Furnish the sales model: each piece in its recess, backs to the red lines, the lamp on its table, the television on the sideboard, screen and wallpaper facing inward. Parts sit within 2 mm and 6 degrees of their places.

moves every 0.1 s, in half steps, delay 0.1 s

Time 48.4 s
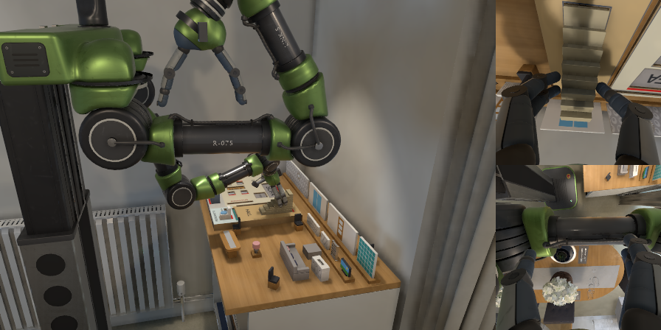C522 R478534426501600500597499523126t500425646i512574647m488574647e530556435 L533673596534594507478501598055t500537645i512465647m488464647e440639541

L497452501
L497442501
L498442499
L498448499
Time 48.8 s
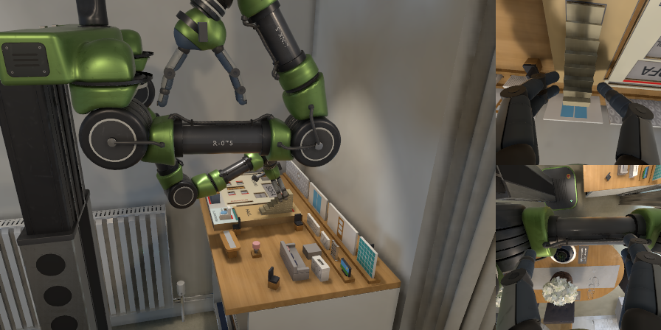C522 R478534426501600500597500523126t500425646i512574647m488574647e530556435 L533665596535594507478501598056t500537645i512464646m488464647e441638542

L498460499
L498474499
L498486499
hold
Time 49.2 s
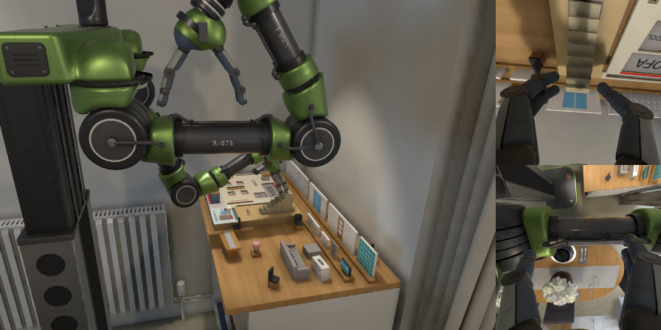C522 R478534426501600500597500523126t500425646i512574647m488574647e530556435 L533660596535594507478501598056t500537645i512464646m488464647e443637542

hold
hold
L504488491497506508500t500492500i500508500m500508500
L511478479497514519500t500488500i500512500m500512500
L527474455496528531500t500489500m500512500
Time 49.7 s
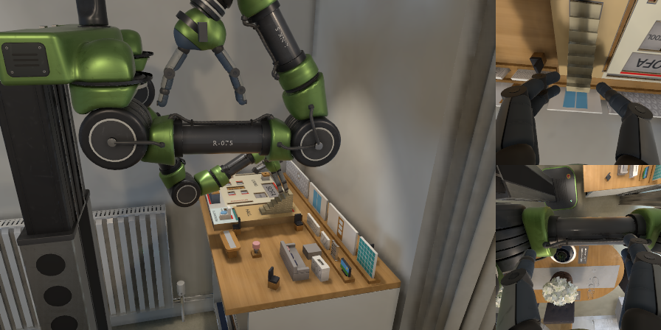C522 R478534426501600500597499523126t500425646i512574647m488574647e530556435 L533658595531595505481501598045t500531646i512469647m488469647e445636543

L539478433498540537500t500496499i500503499m500503499
L555486405499554538500t500497500i500502500m500503500
L564492387503566535500t500496499i500503499m500503499
L570496374505574529500t500491498i500507499m500507499
